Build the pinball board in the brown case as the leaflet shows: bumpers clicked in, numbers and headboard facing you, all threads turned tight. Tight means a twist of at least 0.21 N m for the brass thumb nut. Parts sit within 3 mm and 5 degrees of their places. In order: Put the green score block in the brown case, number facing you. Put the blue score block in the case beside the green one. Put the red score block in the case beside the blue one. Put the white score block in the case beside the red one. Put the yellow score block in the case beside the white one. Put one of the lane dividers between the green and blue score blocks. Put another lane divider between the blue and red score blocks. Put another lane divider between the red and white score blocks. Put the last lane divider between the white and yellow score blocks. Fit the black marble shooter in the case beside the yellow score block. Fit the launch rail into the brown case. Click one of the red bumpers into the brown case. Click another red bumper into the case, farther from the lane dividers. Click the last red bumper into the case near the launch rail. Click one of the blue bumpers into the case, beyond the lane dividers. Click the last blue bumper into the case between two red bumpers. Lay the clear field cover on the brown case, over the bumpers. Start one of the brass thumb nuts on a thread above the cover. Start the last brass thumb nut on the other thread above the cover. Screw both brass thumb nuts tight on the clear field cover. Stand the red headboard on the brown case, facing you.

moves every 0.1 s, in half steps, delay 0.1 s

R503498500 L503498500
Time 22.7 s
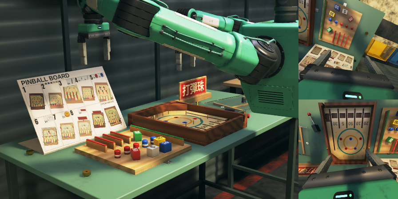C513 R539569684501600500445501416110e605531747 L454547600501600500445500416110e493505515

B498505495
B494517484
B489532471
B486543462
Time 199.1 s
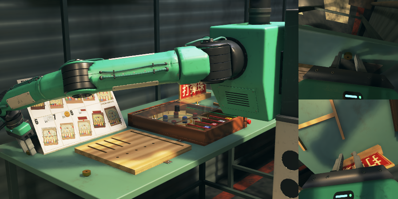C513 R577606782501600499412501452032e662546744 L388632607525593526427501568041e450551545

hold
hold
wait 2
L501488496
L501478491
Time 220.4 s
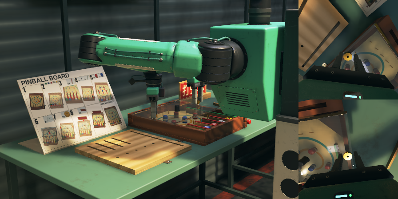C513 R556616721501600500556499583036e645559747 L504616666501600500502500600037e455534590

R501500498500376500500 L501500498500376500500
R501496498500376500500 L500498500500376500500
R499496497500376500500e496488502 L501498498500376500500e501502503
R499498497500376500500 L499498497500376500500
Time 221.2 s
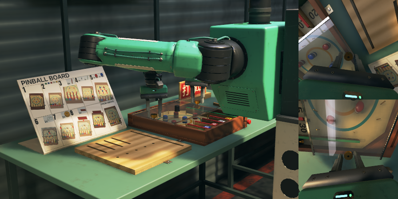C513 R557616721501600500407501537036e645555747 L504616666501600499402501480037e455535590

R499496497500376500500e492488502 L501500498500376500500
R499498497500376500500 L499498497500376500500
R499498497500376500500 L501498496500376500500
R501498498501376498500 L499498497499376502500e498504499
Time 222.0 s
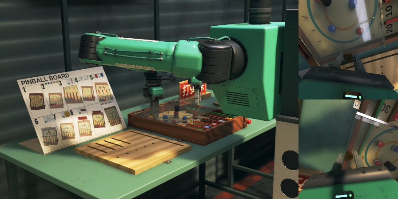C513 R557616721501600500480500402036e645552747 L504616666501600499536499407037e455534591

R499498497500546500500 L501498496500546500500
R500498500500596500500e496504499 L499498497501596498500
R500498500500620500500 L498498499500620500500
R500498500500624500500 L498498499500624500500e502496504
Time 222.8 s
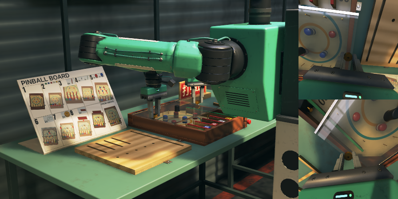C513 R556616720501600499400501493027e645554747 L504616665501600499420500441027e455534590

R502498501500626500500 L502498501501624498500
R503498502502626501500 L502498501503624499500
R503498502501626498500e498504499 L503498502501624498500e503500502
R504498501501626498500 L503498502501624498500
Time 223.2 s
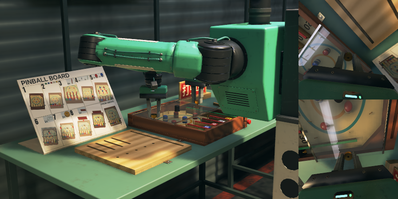C513 R556616720500600499432501574027e645556747 L504616665501600499403501526027e455535590

R504498501501626498500 L503498502501624498500
R504498501500626500500 L503498502501624498500e501504503
R504498501501626498500 L504498501501624498500
R506498499501626498500 L504498501501624498500e502498504
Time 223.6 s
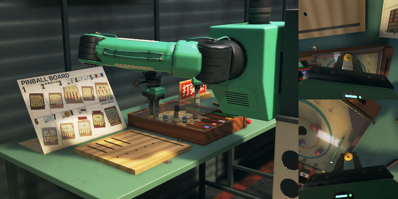C513 R556616721500600499516500599027e645557747 L504616665501600499460501592027e455534590

R506496499501624498500e497506501 L504498501501624498500
R506496499500626500500 L506498499501624498500
R504496498500626500500 L506498499501624498500
R504496498501626498500 L506498499500624500500e501500503
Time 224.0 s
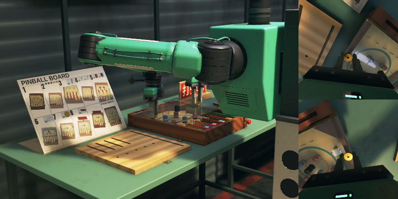C513 R556616721500600500587500549027e645559747 L504616666501600499547500589027e455534590

R504496498501624498500 L506498499500624500500
R504496498500624500500 L504498498499624497500
R504496498500624500500e496506499 L504496498499626497500e498502503
R502496497500616500500 L504496498500616500500
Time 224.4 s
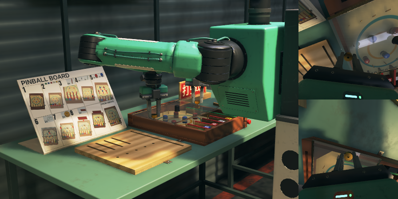C513 R556616721500600500593500462027e646561746 L504616666501600499598499519027e455535590

R502496497500574500500 L502496497500574500500
R501496498500530500500 L502496497501528498500
hold
hold
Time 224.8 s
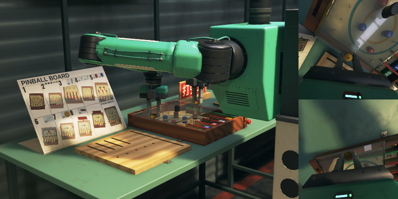C513 R556616721500600500567500426027e646562746 L504616666501600500597499475027e455535590

hold
L502496497500500500500
R501496498501472498510 L502496497500474500510
R501496498501424498500 L502496497500426500509e502496504
R501498496500390500500 L501498496500390500500
R499498497500378500500e498486503 L499500497500378500500
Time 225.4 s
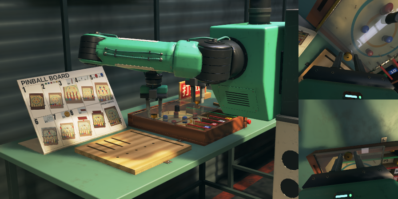C513 R556616721501600500583499444037e645561746 L505616666501600500600499498036e455534590

R501498498500376500500 L499500497500376500500
R501498498500376500500 L501498498500376500500e501502503
R502500497500376500500 L501498498500376500500
R499498497500376500500 L501498498500376500500e502496504
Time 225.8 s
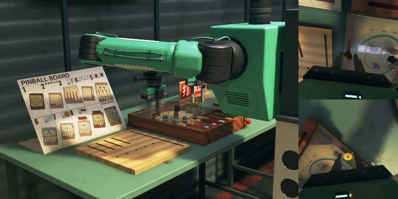C513 R557616721501600500596499529037e646559746 L504616665501600499565500576036e455535590

R499498497500376500500 L499500497500376500500
R499498497500376500500 L499498497500376500500
R502498497500376500500e496488502 L499498497499376502500e499502502
R499496497500378500500 L501498498499376502500
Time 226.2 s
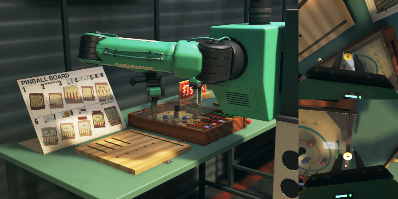C513 R556616721501600500536500593037e645558747 L504616666501600500480501598036e455535590

R499496497500376500500 L501498498500376500500e502498504
R499498497500376500500 L501498498500376500500
R501498498500376500500 L499498497500376500500
R501498498500376500500e497490501 L501498496500378500500e502502501
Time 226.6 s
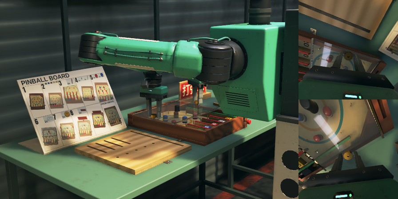C513 R556616721501600500450501586037e645556747 L504616666501600499411501545036e455534590

R501498498500376500500 L501498496500378500500
R499498497500376500500 L501498498502376501500
R499498497500378500500 L501500498499376502500e501502503
R499498497500378500500e496490502 L501498498500376500500
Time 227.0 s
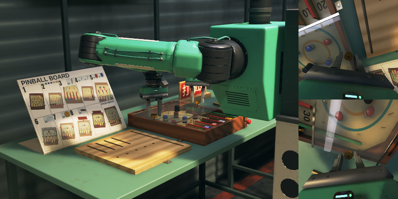C513 R557616721501600500401501514037e645555747 L505616666501600500409501459036e455535590

R501498498500376500500 L501498498500376500500
R501496498500376500500 L499498497500376500500
R501498496500376500500 L499498497500376500500e502500504
R501498496500376500500 L499498497502376501500
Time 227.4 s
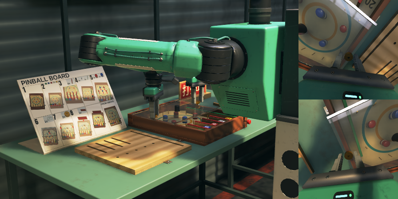C513 R556616721501600500427500432037e645553747 L505616666501600499476499403036e455535590

R501498498500402500500 L501498498502404501500
R501498498501452498500 L502500497500452500500
R499498497501514498463e496498502 L499498497500514500464
R499498497500574500500 L499498497500574500500e502496504
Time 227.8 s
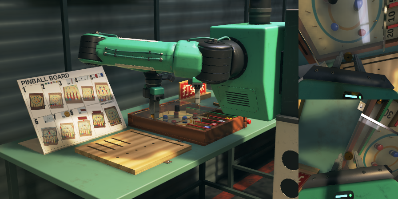C513 R557616721501600500484500401037e645552747 L505616666501600499540499409036e455535590

R500498500502610501500 L499498497500610500500
R500498500502622501500 L501498498500622500500
R500498500502626501500e498504499 L500498500500624500500e500502500
R502498501500626500500 L500498500500624500500
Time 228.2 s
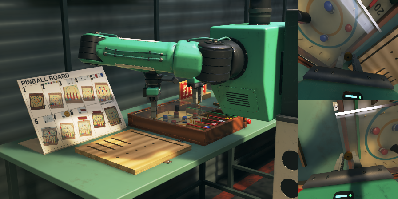C513 R556616720501600500427500432027e645553747 L504616665501600499475500403025e455535590

R502496501500624500500 L500498500500624500500e502496504
R502496501500624500500 L500498500500624500500
R502496501502626501500e500504500 L502498501500624500500
R502496501503624499500 L502498501500624500500
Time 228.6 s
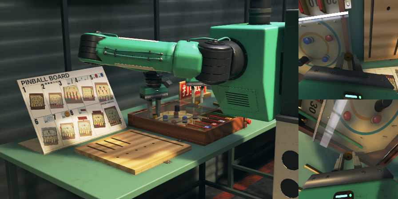C513 R556616720501600499401501516027e645555747 L504616665501600500408500460025e455534590

R503496502501624498500 L502498501500624500500e501500503
R504496501500624500500 L502498501498624499500
R504496501500624500500 L503498502498624499500
R504496501501624498500 L504498501501624498500e502500504
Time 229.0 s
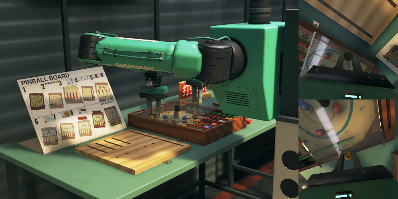C513 R556616720501600499451501587027e645556747 L504616665500600499412501547025e455534590

R504496501501624498500 L504498501501624498500
R506496499500626500500e498506499 L504498501501624498500
R506496499500624500500 L504498501499624497500
R506496499500624500500 L504496501499624497500e501504503
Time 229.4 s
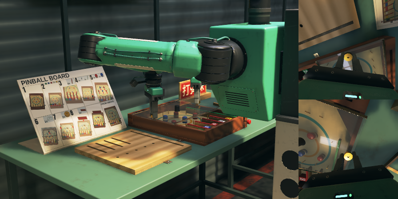C513 R556616721500600500538500593027e645558747 L504616665500600499481501598025e455534590

R504496498501624498500 L506496499501624498500
R504496498500624500500 L506496499500624500500e501502503
R504496498500624500500 L504496498501624498500e502502504
R504496498500624500500 L504496498501624498500
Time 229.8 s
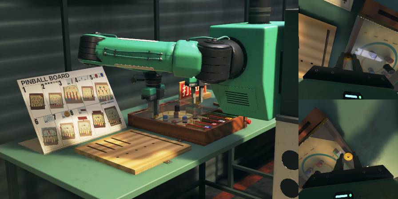C513 R556616721500600500596500528027e645560746 L504616666500600499565500576025e455535590

R504496498500624500500e496504499 L504496498501624498500e503500502
R504496498500624500500 L504496498501624498500
R502496497500598500500 L504496498498598499500
R501496498500550500500 L502496497498550499500
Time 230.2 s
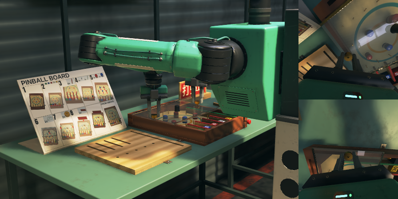C513 R556616721501600500582500443027e645561746 L504616666500600500600500496025e455534590

hold
R501496498
L502496497501500498500
hold
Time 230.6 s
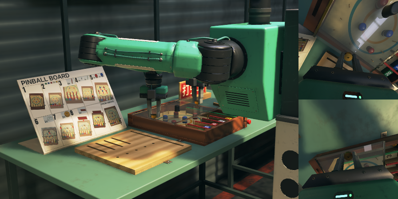C513 R556616721501600500567500426027e645562746 L504616666500600499597500474025e455535591

hold
R501496498500450500510 L502496497500450500511e502496504
R501496498500400500509 L502496497500400500500
R502496497500378500500e496488502 L502496497500376500500
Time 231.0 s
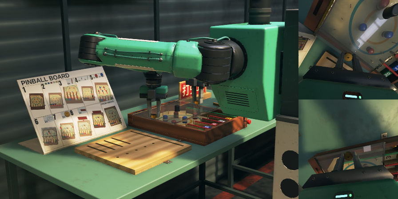C513 R556616721501600500576500435037e645562746 L504616666500600499599500486026e455534591

R502498497500378500500 L499498497500374500500
R499498497500376500500 L498500499500376500500e498502499
R499500497500376500500 L499500497500376500500
R499498497500376500500 L501498498502376501500e502498504
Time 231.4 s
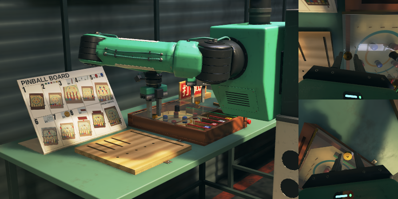C513 R557616721501600500598499518036e646559746 L504616666501600499573500569036e455535590

R501498498500376500500 L501498498502376501500
R501496498500376500500 L501498498500376500500e502496504
R499498497500376500500 L501500496500376500500
R499498497500376500500e493486503 L499498497500376500500
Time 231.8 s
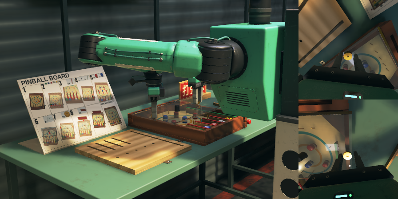C513 R557616721501600500547500588036e645558747 L505616666501600500491500600036e455534590

R501498496500376500500 L499498497500376500500
R499496497502376501500 L501498498500376500500e501502503
R501498498500376500500 L501498498500376500500
R501498498500376500500 L501498498500376500500e502498504
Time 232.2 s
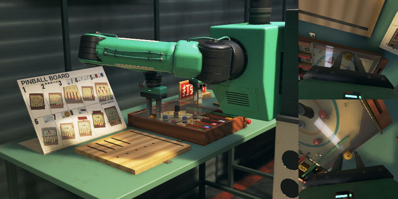C513 R556616721501600500460500592036e645556747 L504616666501600500416501555036e455534590

R501498498500376500500 L499500497500376500500
R499498497500376500500e494494501 L499498497500378500500
R499498497500378500500 L501498496500378500500
R499498497500378500500 L502498497500376500500e501504503
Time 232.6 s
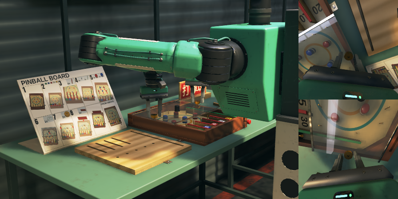C513 R557616721501600500403501525036e645555747 L504616666501600500405501469036e455534590

R502498497500376500500 L501500498500376500500
R501498498500376500500 L500498500500376500500e502496504
R499498497500376500500e492492502 L499498497500376500500
R499496497500376500500 L499496497502376501500
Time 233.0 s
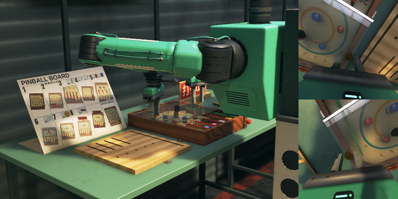C513 R557616721501600500420500441036e645553747 L505616666501600499465500406036e455534591

R499496497500384500500 L501498496502384501500
R501498498500426500500 L502500497500426500500
R501498498503480499464 L501498498500480500464
R501498498503546499500 L501498498500544500500
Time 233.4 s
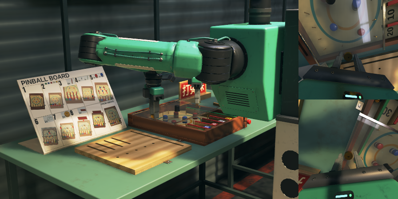C513 R556616721501600499483499402036e645552747 L505616665501600500539499408036e455534590

R499498497500596500500e496502499 L499498497500596500500e502498501
R500498500500620500500 L499500497500620500500
R500498500500624500500 L501498498500624500500e501502503
R502498501502626501500 L500498500500624500500
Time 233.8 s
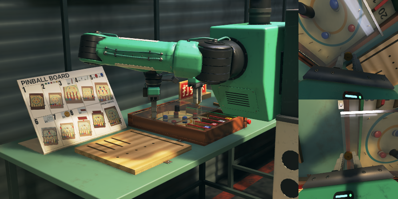C513 R556616720501600500434500424027e644553747 L504616665501600500485500401026e455534590

R502498501502626501500 L500498500500624500500e502498504
R503498499500624500500 L500498500500622500500
R503498499500624500500e500506500 L502498501498624499500
R503498499500624500500 L502498501498624499500
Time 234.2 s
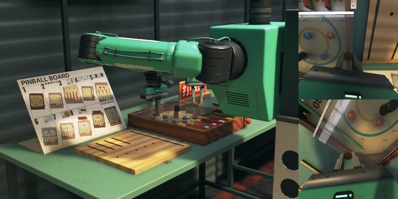C513 R556616721501600500400501504025e645555747 L504616665501600500414500450025e455534590

R503498499500626500500 L502498501501624498500e502498504
R503498499500626500500 L502498501501624498500
R503498499500624500500e494506498 L502498501501624498500
R503498499500622500500 L503498499501624498500
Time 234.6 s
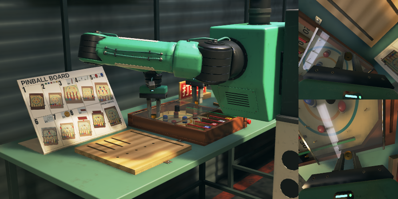C513 R556616721501600500442501581025e645556747 L504616665501600499407501536025e455534590

R503498499500624500500 L504498501501624498500e501504503
R503498499500624500500 L504498501501624498500
R503498499500624500500 L504498501499624497500e502500504
R503498499500624500500e496508499 L504498501499624497500
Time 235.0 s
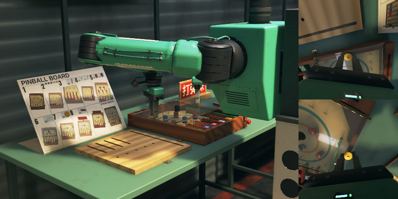C513 R556616721500600500527500596025e645557747 L504616665500600500470500595025e455534590

R503498499500624500500 L504498501500624500500
R503498499500624500500 L504498498500624500500
R503498499500624500500 L504498498501624498500e500504500
R503498499500624500500 L504498498498624499500
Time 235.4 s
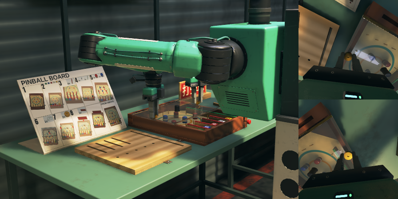C513 R556616721501600500592499539025e645559746 L504616666500600500556500583025e455534590

R503498499500624500500 L504498498498624499500
R503496499500624500500e498506499 L504498498501624498500e501502498
R503496499500618500500 L504498498501616498500
R503496499500576500500 L504498498498574499500
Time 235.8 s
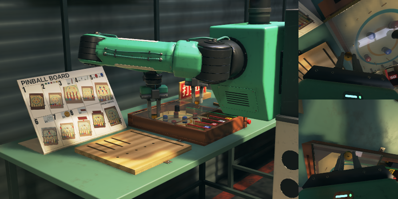C513 R556616720501600500588499452025e645561746 L504616666500600500600500508025e455534590

L502498497498530499500
hold
R503496499500500500500
R503496499500492500511 L502496497501490498511
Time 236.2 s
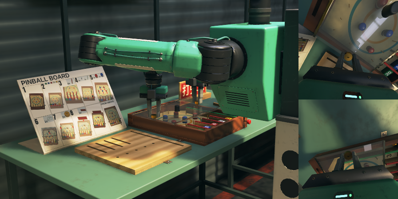C513 R556616721501600500567499426025e645562746 L504616666500600499597499474025e455534591

R503496499500452500500 L502496497501450498500
R503496499500408500500 L501498498500408500500e501500503
R503496499500384500500 L501500498500386500500
R503496499500380500500 L501498498500382500500e502498504
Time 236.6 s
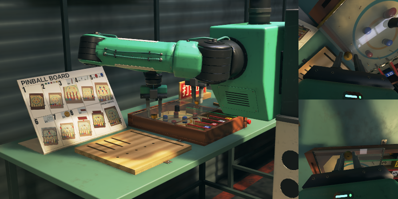C513 R556616721501600500587499451026e645561746 L504616665501600500600499508036e455534590

R501500498500380500500e496492502 L499498497500380500500
R499498497500380500500 L498498499500380500500
R499496497500382500500 L501498498500382500500
R501498496500382500500e496490502 L502500497500382500500e502502504
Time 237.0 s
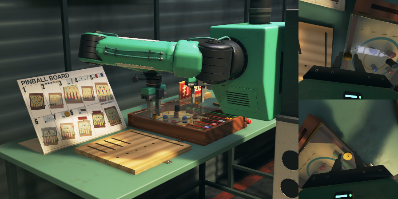C513 R556616721501600500594499535036e645559746 L504616666501600500559500581036e455534590

R501498498500382500500 L501498498499382502500
R501498498500382500500 L499498497499382502500
R501498498500382500500 L499498497500382500500e500502500
R499498497500382500500 L499498497502382501500
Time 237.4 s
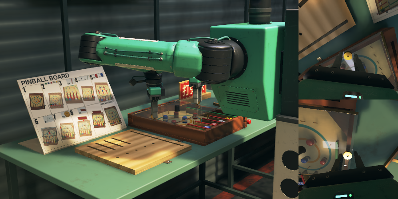C513 R557616721501600500535500594036e645558747 L505616666501600499478501597036e455534591

R499498497500382500500e496490502 L501498498500382500500
R499498497500380500500 L502498497500380500500
R501498498500380500500 L501498498500380500500e502498504
R501498498500382500500 L499500497500382500500
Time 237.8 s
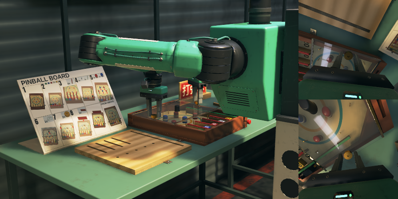C513 R556616721501600500452501587036e645556747 L505616666501600499411501546036e455535590

R501498498500382500500e499492502 L499498497500382500500
R499496497500382500500 L499498497500380500500
R499498497500382500500 L501498498500380500500
R499500497500382500500 L501500498500382500500e501500503
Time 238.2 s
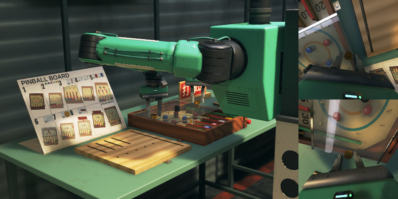C513 R556616721501600500402501520036e645554747 L504616666501600499407501463036e455534590

R501498498500382500500 L501498498500382500500
R501496498500382500500 L501498498501382503500
R501498496500382500500e494492501 L501500496499382502500e502502501
R499498497500380500500 L499498497500382500500
